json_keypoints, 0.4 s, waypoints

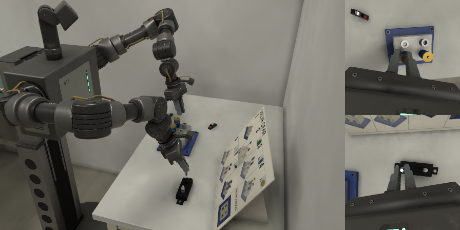R 623 -110 87, 43 15 -89, 32 -95 -1, 10. L 516 198 142, 29 -8 -95, -28 -96 0, 16. Base. Camera 848 -980 830, -26 83 -50, 95 30 0
{"right": {"points": [571.6, -127.6, 194.2, 618.5, -95.3, 87.5, 628.1, -124.2, 87.3]}, "left": {"points": [481.8, 206.9, 256.2, 511.1, 180.2, 141.5, 521.2, 214.9, 141.7]}, "base": [0.0, 0.0, 0.000]}

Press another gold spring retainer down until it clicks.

{"right": {"points": [549.9, -52.2, 226.1, 597.8, -23.8, 119.4, 604.5, -42.6, 119.3]}, "left": {"points": [531.1, 259.9, 260.7, 535.6, 219.5, 144.8, 571.9, 256.9, 144.9]}}
